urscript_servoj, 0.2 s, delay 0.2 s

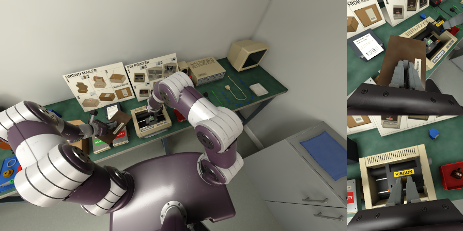R joints -29 26 46 79 109 -10 89, 502 16 1030, 44 6 -90, 15 -99 1, 13. L joints 36 14 59 89 83 43 27, 435 276 1055, 52 -45 -72, -65 -76 1, 13. Torso joints 873. Base. Camera 10 -12 1734, 51 -11 -85, -21 -98 0
servoj([-0.5059, 0.4614, 0.8062, 1.3828, 1.9060, -0.1692, 1.5484]) # right
rq_move(221) # right
servoj([0.6287, 0.2399, 1.0322, 1.5518, 1.4571, 0.7438, 0.4787]) # left
rq_move(220) # left
set_torso([0.873])
set_base([0.000, 0.000, 0.0000])

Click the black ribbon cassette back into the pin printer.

servoj([-0.5956, 0.5163, 0.8927, 1.2732, 1.8843, -0.1777, 1.6362]) # right
rq_move(254) # right
servoj([0.6273, 0.2377, 1.0329, 1.5534, 1.4586, 0.7436, 0.4783]) # left
rq_move(255) # left
